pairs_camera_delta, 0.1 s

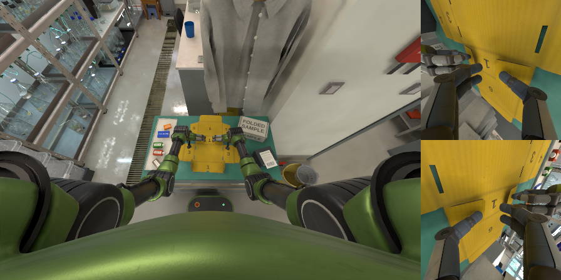R 44 0 1037, -70 12 71, -72 -17 -68, 30, tips 0 -23 145, 12 23 147, -12 23 147. L -62 -3 1039, 71 17 68, -70 11 71, 29, tips 0 23 145, 12 -23 146, -12 -23 146. Base. Head 0 63. Camera 967, 0 -45 -89

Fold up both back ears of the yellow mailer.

R: position x=+0 y=-7 z=-10 rotation rx=-1.1 ry=+0.0 rz=+0.0 grip=+1 thumb thumb_x=+0 thumb_y=-1 thumb_z=+0 index index_x=+0 index_y=+0 index_z=+0 middle middle_x=+0 middle_y=+0 middle_z=+0 | L: position x=+1 y=-8 z=-9 rotation rx=-1.1 ry=-0.2 rz=-0.4 grip=+1 thumb thumb_x=+0 thumb_y=+1 thumb_z=+1 index index_x=+0 index_y=+0 index_z=+0 middle middle_x=+0 middle_y=+0 middle_z=+0 | base forward=+0 left=+0 turn_left=+0.0 | head pan=+0.1 tilt=+0.0
